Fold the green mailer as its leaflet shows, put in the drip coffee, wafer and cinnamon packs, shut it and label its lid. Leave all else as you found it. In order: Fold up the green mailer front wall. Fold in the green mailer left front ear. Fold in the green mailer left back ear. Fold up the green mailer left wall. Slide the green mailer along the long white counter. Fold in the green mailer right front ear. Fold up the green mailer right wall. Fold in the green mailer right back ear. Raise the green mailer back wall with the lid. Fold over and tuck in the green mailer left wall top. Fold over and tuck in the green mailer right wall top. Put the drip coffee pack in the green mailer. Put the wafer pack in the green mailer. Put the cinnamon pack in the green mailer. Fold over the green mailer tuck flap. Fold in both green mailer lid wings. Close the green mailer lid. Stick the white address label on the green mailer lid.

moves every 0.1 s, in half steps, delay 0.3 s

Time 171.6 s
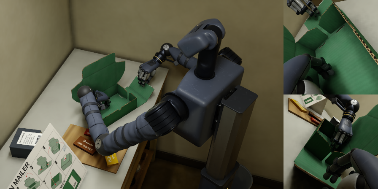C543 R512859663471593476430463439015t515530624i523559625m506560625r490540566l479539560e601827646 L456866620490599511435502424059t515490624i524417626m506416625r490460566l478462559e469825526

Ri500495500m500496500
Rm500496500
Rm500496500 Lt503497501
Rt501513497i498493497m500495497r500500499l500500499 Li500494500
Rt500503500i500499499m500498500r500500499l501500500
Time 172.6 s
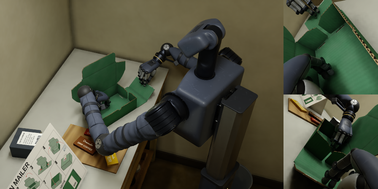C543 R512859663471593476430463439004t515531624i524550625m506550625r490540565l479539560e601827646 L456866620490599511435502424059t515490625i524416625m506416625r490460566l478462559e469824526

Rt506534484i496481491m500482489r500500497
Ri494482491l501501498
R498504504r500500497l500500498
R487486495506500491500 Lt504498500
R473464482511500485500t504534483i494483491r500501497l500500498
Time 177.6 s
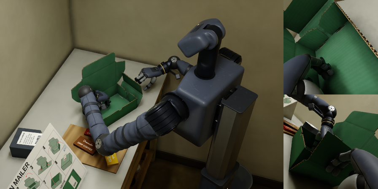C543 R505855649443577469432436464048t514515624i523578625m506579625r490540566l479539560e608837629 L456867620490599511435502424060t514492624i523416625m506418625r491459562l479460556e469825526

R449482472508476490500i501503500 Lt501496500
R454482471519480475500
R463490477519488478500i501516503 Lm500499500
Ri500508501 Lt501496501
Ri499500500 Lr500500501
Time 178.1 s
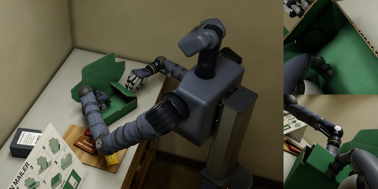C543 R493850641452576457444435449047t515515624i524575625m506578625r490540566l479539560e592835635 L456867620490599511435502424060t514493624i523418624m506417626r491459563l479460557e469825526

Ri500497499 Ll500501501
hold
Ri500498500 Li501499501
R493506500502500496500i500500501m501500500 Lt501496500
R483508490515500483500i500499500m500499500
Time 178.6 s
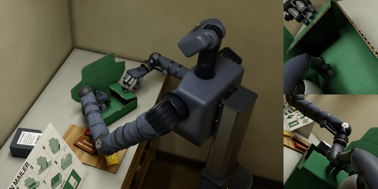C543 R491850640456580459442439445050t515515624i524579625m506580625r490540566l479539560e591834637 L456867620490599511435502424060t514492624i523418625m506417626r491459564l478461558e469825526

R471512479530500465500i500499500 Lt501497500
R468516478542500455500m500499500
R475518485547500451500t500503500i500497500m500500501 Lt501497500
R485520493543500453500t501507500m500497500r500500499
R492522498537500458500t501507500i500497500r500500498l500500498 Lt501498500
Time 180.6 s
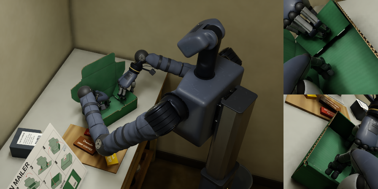C543 R489858638499600500427499432026t515529623i523570625m506570625r490541562l478540556e581826646 L456867620490599512435503424060t514491624i523417625m506417626r491459565l478461558e469825526

R501506509t500502500m500496500
hold
hold
Ri499495499
hold
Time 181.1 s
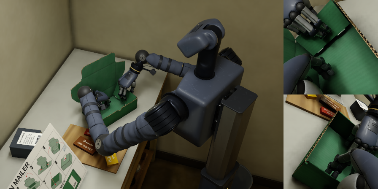C543 R490859638498600499427498432023t515532623i524570626m507570625r490541562l478540556e582826646 L456867620490599512435503424059t514491624i523417625m506417626r491459565l478461558e469825526

hold
R499504506495500503500
R499502506491500508500
R499500506490500510500
R499498506490500510500
R498496504490500510500t500503499i500494499m500495498
R495496503490500510500t501505498
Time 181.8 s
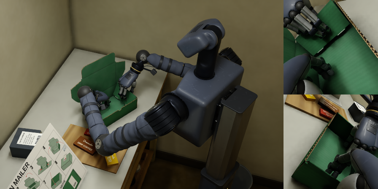C543 R490858638495600496427494432022t515532623i524569625m507569626r490541562l478540556e583827646 L456867620490599512435503424060t514491624i523417625m506417626r491459565l478461558e469825526

R495496503490500510500t501507498i500494499m499495498
R494496502490500510500t500506499i499497500m500497500r500500499
R494496502490500510500t500502500i499500500m500500501r500500499
R493496500490500510500t500501500i500502500m500502500r500500501
R494496499491500508500t500500499i500503500m500503500r500500501
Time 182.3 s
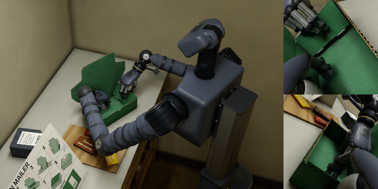C543 R490857638485598486429480433019t516531623i524565625m506565624r490541562l478540556e586828644 L456867620490599512435503424060t514492624i523417625m506417626r491459565l478461558e469825526

R496498501493500507500t500501499i500503500m500503500
Ri500501500
R494504502
R493512500502500496500t500504499
R494522499505500494500t500505499m500500499
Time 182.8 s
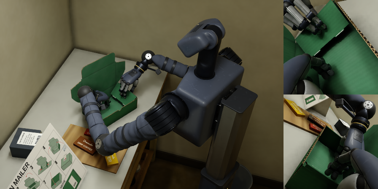C543 R489855637477595479431469435029t515526624i523570626m506570625r490540562l478540556e587830643 L456867620490599512435503424060t514492624i523417625m506417626r491459565l478461558e469825526

R494528499507500493500t500506499
R492530498508500490500
R492528498509500489500t500506499i500499499
R491532497510500486500r500500501
R491538497510500483500t500507499
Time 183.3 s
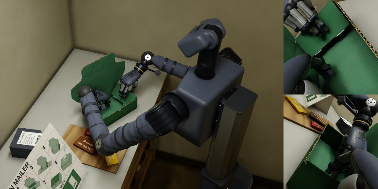C543 R489858637481597483430474434029t515526624i524570625m506570624r490541562l478540556e586829643 L456867620490599512435503424060t514492624i523417625m506417626r491459565l478461558e469825526

R491542497510500483500t500501500i500502500m500500501r500499508l500499504
R491546494509500482500t500503500i500500501r499499508l501499503
R492548496508500480500t500508499i500498500m500498500r499500507l501500500
R496546498t501513497i499495499m500496498r500501504l501501497
Rt501514497i500497499m500497499r500500499
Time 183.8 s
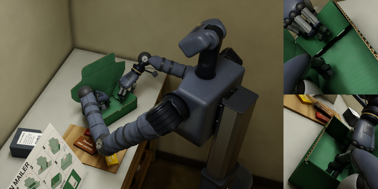C543 R488860637490599495427489432031t515524624i524570625m507570625r491541556l478539558e582828644 L456867620490599512435503424060t513492624i522418625m506417626r491459565l478461558e469825526

R501526504496500498500t501513498i500499500m500499500r500500499l501500498
R501524504t501515497i500499500r500500499l500500498
Rt501518497i500498500m500498500r500499499l500500498
Rr500499499l500500498
Rt501517497l500501498
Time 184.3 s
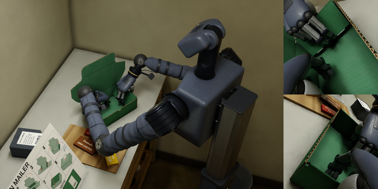C543 R487863636497600500428497431032t515520625i523567624m507567624r490544558l479540556e580827644 L456867620490599512435503424059t513491624i523417625m506417626r491459565l478461558e469825526

Rt501516497m500500499l500501498
R501520504498502497500
R499512503513502479500t502519496i499498499m500498499l500501499
R498506501527502465500t502521495i499496499m499497499l500501499
R497500502529502468500i499495499m499496499r500499499
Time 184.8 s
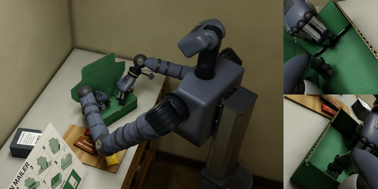C543 R487864636498600500427499431031t515521624i523567625m507567624r490545558l478541552e579827644 L456867620490599512435503424059t513491624i523417625m506417626r491459565l478461558e469825526

R497494502523500477500t503519495i499492498m500494498r500499499
R499492503513500487500t504530489i499486496m500488496
Rt504533486i499483494m500485493
R499496506502500496500t504533486i498480494m499482493
R499494503i498480493m499481492
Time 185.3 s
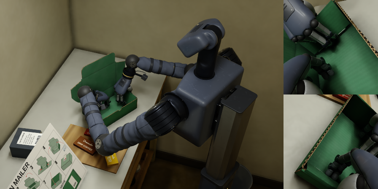C543 R489864637521596520430529435023t515529624i523567625m506567624r490543557l478541551e570823646 L456867620491599512435503424060t514492624i523417625m506417626r491459565l478461558e469825526

R499494503
R501494504502500499500t504529487m499481491
hold
R501496504501500497500t504530487i497478493m498478490r500500499
hold
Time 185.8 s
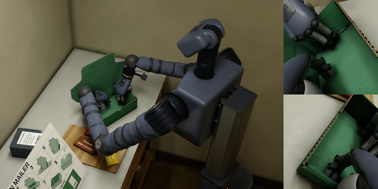C543 R490863638523595521431531435018t515534623i524566625m507567625r490543556l478541551e570822646 L456866620491599512435503424060t514492624i524417625m506417626r491459565l478461558e469825526

R499494506502500499500
R499494506i496478491m500478488
hold
hold
hold
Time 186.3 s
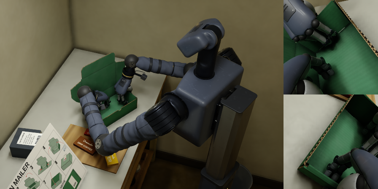C543 R490863638524595522431532435015t514535623i523565625m504566626r490543556l478541551e570822647 L456866620491599512435503424060t514492624i524417625m506417626r491459565l478461558e469825526

hold
R498496504t504522491i499484494m502483491
R495496503t504517495i499487496m502486493
Rt503513496i499489496m501487493
R496496501t501510497i499490497m500489494
R494496499t501508498i499491498m500490495
R494496499t501506498i499492498m500492496
R493496497t500503499i499497499m500497499
R493494497498500501500t500501500i500501500m500501500
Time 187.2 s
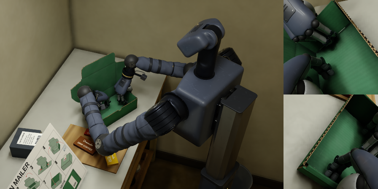C543 R490864638524595522431533435017t515534624i524566625m506566626r490543556l478541551e570822646 L456867620491599512435503424060t514492624i524417625m506417626r491459565l478461558e469825526

R496480501495500503500i500501500
R497468502491500508500i500499500m500498499r500497510l501498509
R499470506489500512500t501510498i499494499m500493498r500497508l501498507
R502482506487500513500t502519494i499490497m499489496r500499504l501499503
R503494508485500513500t504530487i498486495m499486494r500501498l501501498
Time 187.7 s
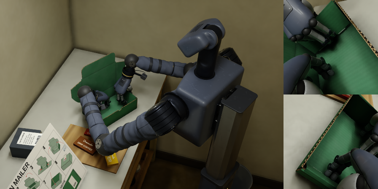C543 R489860637521596520430529435023t515529625i524567625m507568626r490543556l478541551e571822647 L456867620490599512435503424060t514492624i523417625m506417626r491459565l478461558e469825526

R500500507485500513500t505536482i498485494m499485493r500500497e524514493
R500502507486500515500r500500497l500500498
R499502506484500516500i498485495m499485493l500500498
R499504506486500515500r500501497l500500498
R499504506489500512500t504531484i498484494l500501498
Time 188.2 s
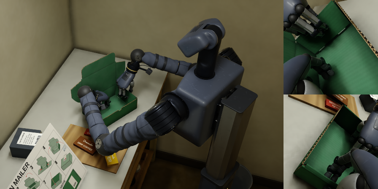C543 R490857638508599508427511432010t515536623i523561624m506561624r490540561l479540556e578825647 L456867620490599511435503424060t514492624i523418625m506417626r491459565l478461558e469825526

R498504504493500507500t504530485m500484493r500501498l500501498
hold
hold
Rm499484491r500501499l500501499
hold
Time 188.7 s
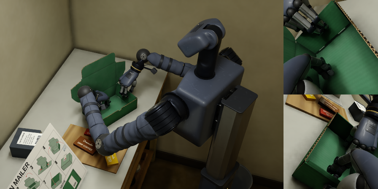C543 R491857639497600498427496432008t515538622i523561625m506561625r490541557l478541552e582826646 L456867620490599512435503424060t514492624i523417625m506417626r491459565l478461558e469825526

hold
R497522502501500497500
R496538501502500496500t503528486m497485492r499501499
R496546501t504529485i498486494m498486493
R497556502501500494500
R497562502
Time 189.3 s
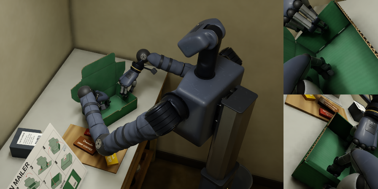C543 R490858639497600498427497432007t515538622i523560624m508560624r490542556l478542551e582826646 L456867620490599512435503424060t514492624i523417625m506417626r491459565l478461558e469825526

R496562501501500494500t504527487i499490497m498491497
R496564501500500493500
hold
hold
R499560503
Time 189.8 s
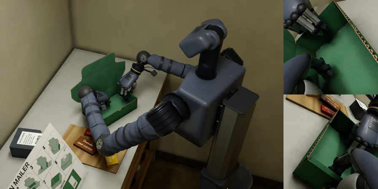C543 R490860639496600501427498432003t516537622i523555622m505556621r489543554l478542551e582827645 L456867620490599512435503424060t512492624i522417625m506417626r491459565l478461558e470825526

hold
hold
R499544503496500491500 L498496497
R498530501 L501456494l501500501
R498516501497502492500 L501412497t501500501i501499500m500499500
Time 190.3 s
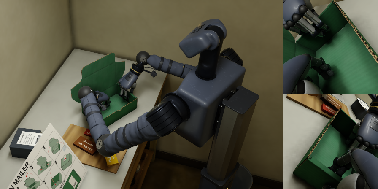C543 R490860639496600502427499431004t516537622i523555623m505556621r489543554l478542551e582827645 L456867620490599512435503424060t512492624i522417625m506417626r491459565l478461558e470825526

R498504501498502494500 L500392490t501502501i500498500m500498500r499501501l500500501
R498502501 L496404462t500503500i500497500m500497500
L486424434t500504500i500496500m500496500r500500501
Rt503526487m500490495 L478450408t500504500i500496500m500496500
R498504501 L469470395499498498500t500503500
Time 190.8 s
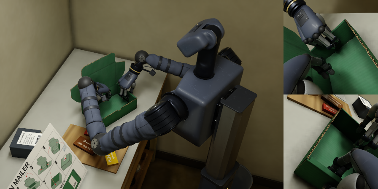C543 R490860639501600502427502431004t516539622i523557624m505557622r489543555l478542551e581826646 L457846615490599510435501424062t515492625i524415626m506415626r490460566l479461559e464821522

R493504515500494500500 L451492403495494493500
R489504530500486500500 L436510413490490490500t500503500i500497500m500497500
R484504540499484498500 L451528410490488490500
R482504541499484498500 L480538400492490491500t500505500i500496500m500495500
R486504539500484500500 L504538393493492493500
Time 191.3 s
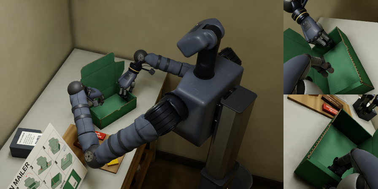C543 R489860642501600501431501428004t515539622i523558624m505557622r489543555l478542551e578825647 L446839590493599507438501421071t515496625i524410626m506410626r490460566l478461559e460818502

R489502537500486500500t502520492i499492497m500492497 L516534392494492495500
R493500525500490500500t501507498i499497499m500497499 L518532403494494495500
R495498511t500499500i500501500m500501500 L516528421495496496500
R498498501i500501500 L510516454
R500496500
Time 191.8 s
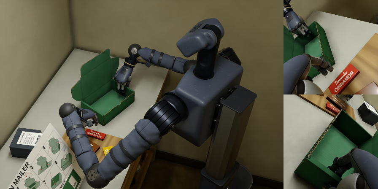C543 R485860651501600501441501419005t515538623i523558624m505557623r489543555l478542551e570819650 L447848562499600501445500417080t515501625i524406626m506406626r490460566l478461559e467816476

R500494500t500500499i500501500m500501500 L500502500
R501492502498500501500i500501500m500501500
R501484502i500501500m500501500
R501472502497502502500t500493500i500505500m500505500r500499501l500500501
R501450502495508503500t500491502i500507501m500508502r500498504l501498503
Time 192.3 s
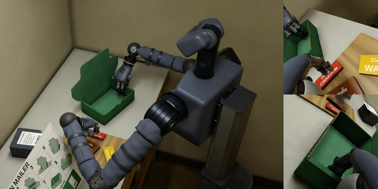C543 R485859651501600501441501419009t515536622i523560624m505559623r489543555l478542551e570819650 L448850556500600500446500416080t515501625i524406626m506406626r490460566l478461559e469814470

R505434507491514501500t500491502m501506502r501497505l501497504
R510434522481530496500m501504502r500499506l501499504
R516446538472548490500t500495501i501504501m501504501l500500503
R522458546465556488500r500500502l500500503
R524466549462560487500r500500502
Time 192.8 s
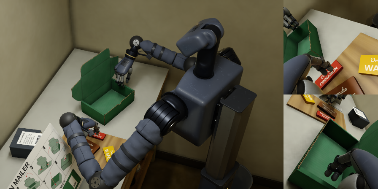C543 R486845653499600492431494428026t515526624i523567625m506567625r490540561l478540555e572817653 L448850556500600500446500416080t515501625i524406626m506406626r490460566l478461559e469814470

R524470549461560486500i500501500m500501500r500500502
R524472549463560484500t500497500i500503500m500503500r500500502l501500501
R524472549464560486500t500495500i500505500m500505500r500500502
R526472548464560486500l501500501
R526472545464558486500
